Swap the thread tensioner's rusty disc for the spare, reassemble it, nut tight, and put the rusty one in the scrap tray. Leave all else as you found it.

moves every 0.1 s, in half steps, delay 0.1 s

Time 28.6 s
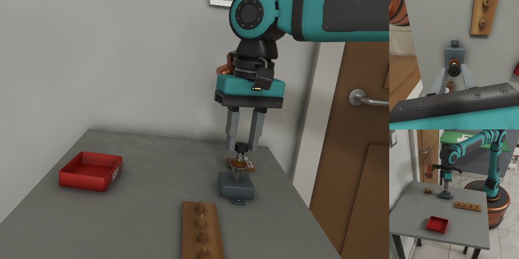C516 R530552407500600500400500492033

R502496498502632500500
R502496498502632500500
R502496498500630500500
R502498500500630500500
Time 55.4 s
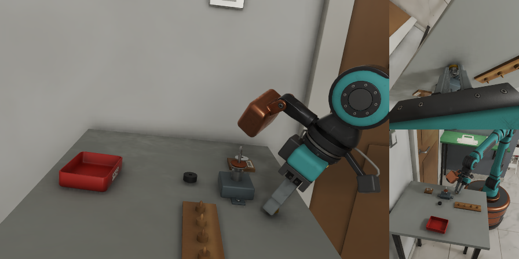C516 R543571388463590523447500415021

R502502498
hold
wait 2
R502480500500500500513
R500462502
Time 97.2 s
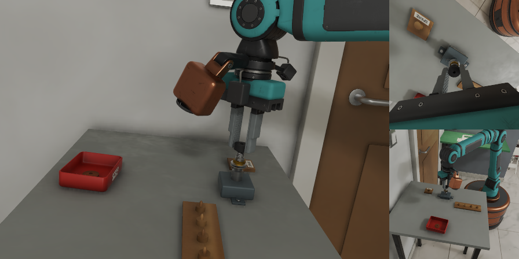C516 R530552407500600500565500424026

R500496498502630500500
R500498498500630500500
R500496498500630500500
R500496498502630500500
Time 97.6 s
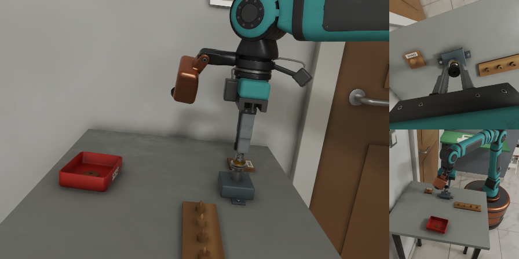C516 R530552407500600500477500403026

R500496498502632500500
R500496500502632500500
R502498500502630500500
R502498500502630500500
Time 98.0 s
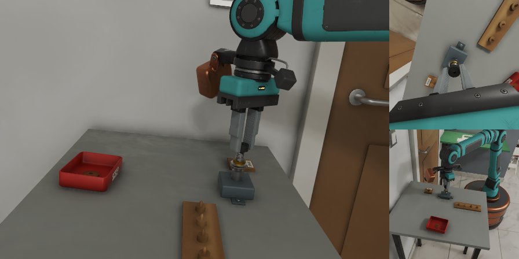C516 R530552407500600499412500452026

R502496500502630500500
R502496500502632498500
R502496500502630498500
R502496500502630498500
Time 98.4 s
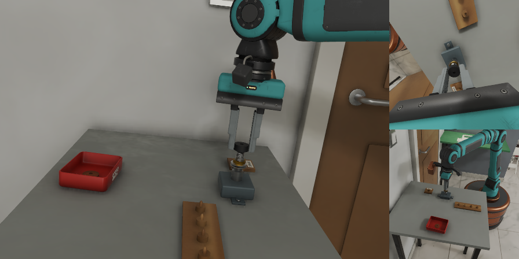C516 R530552407500600500406500533026

R502496500500630498500
R502498498500632500500
R502496498500630500500
R502496498500630500500
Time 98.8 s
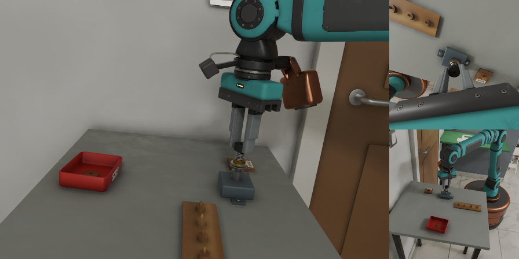C516 R530552407500600500452500588026

R504496498500630500500
R504496498500624500500
R504496498500584500500
R504496498500540500500
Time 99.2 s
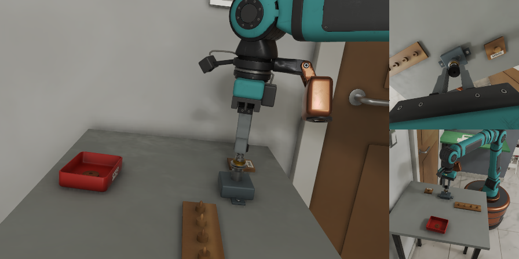C516 R530552407500600500534500594026

hold
hold
hold
R504496498500500500510
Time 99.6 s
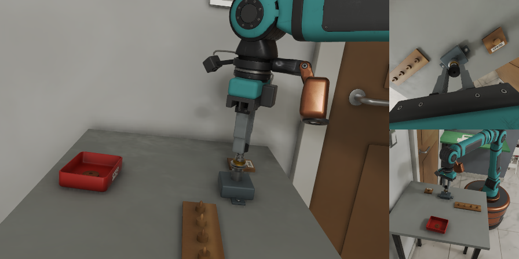C516 R530552407500600500538500592026

R504496498500500500507
hold
hold
R502498498500474500500
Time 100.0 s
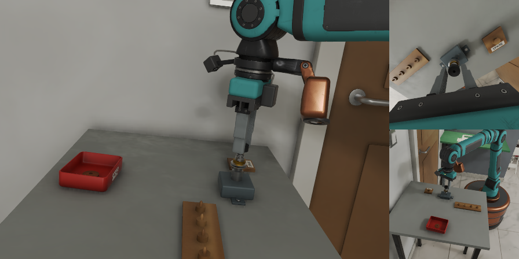C516 R530552407500600500539500592033

R502498498500430500500
R502498498500390500500
R502496500500372500500
R502496500500370500500
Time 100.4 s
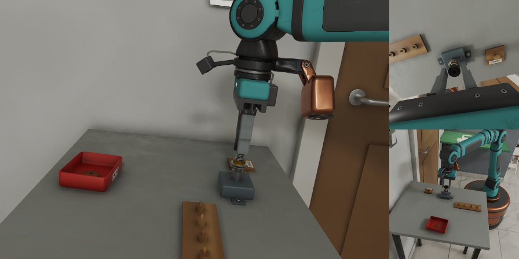C516 R530552407500600499493501600033

R502496498500370500500
R502498498500370500500
R502496498500368500500
R502496498500370502500
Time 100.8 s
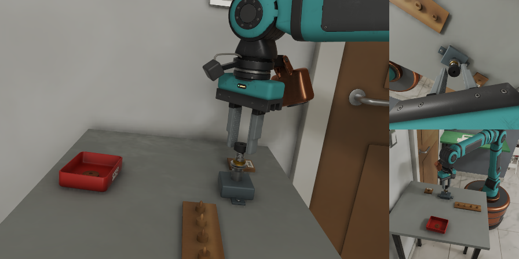C516 R530552407501600500415501553033

R502496498500370502500
R502498498500370502500
R502498498500368500500
R502498498500370500500
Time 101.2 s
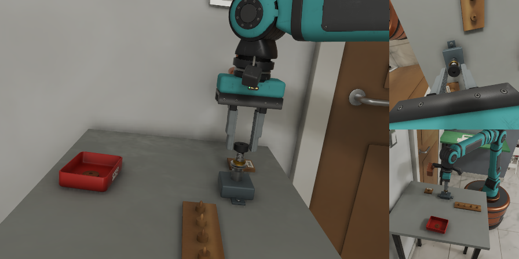C516 R530552407500600500401500483033

R504496500500370502500
R504496500500370502500
R504496500500370502500
R502496498500370500500
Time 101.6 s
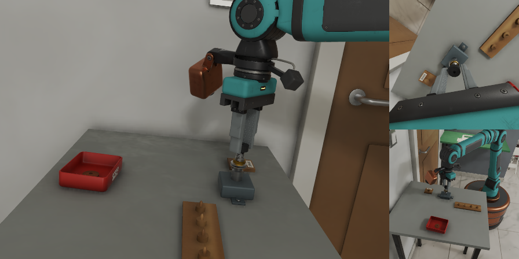C516 R530552407500600500456500410033

R502496498500370500500
R502496498498368500500
R502498498498368500500
R502498500498370500500
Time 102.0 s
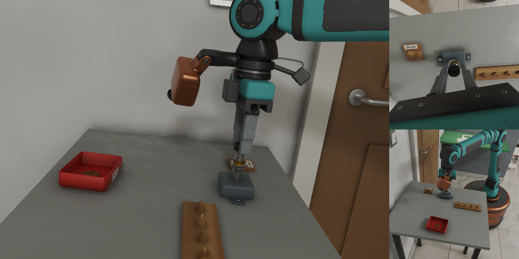C516 R530552407500600500537500407033

R502498498500370500500
R502496498500370500500
R502496498498370500500
R502496500498370500500
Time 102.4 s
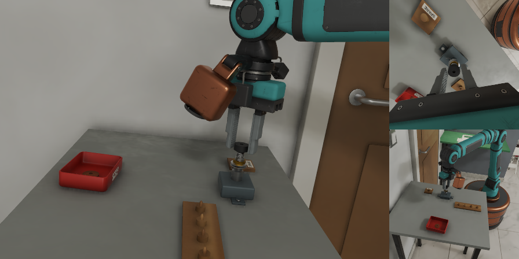C516 R530552407500600501590500455033

R502498500498370500500
R502496498500370500500
R502496498500370500500
R502496498500394500500
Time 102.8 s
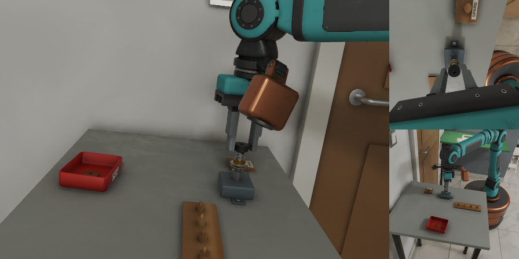C516 R530552407500600500589500546033

R502498498500438500500
hold
hold
R502496500500500500467
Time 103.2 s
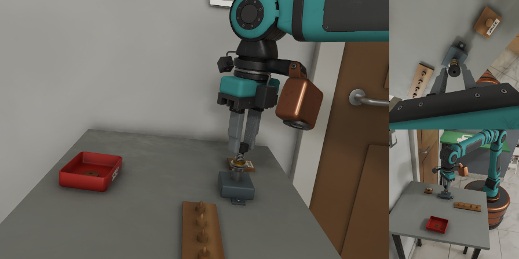C516 R530552407500600500573500568033

hold
hold
R502496498
R502496498500526500500
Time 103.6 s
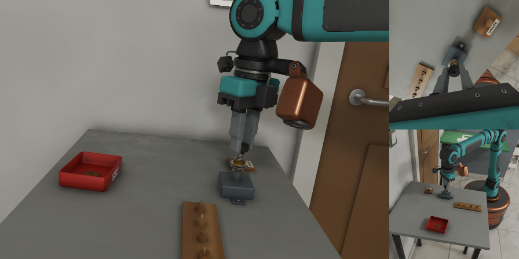C516 R530552407500600500573500568025

R502496498500570500500
R502496498500610500500
R502496498500626500500
R502496498500630500500
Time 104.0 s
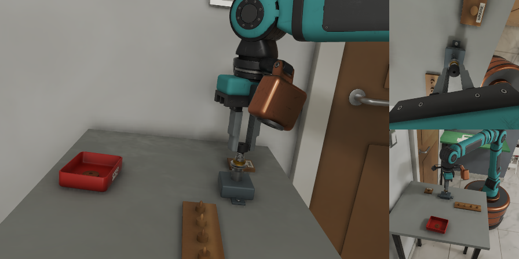C516 R530552407500600500596500528025

R502496498500630500500
R502496498500630500500
R502496498500630500500
R502496498500630500500
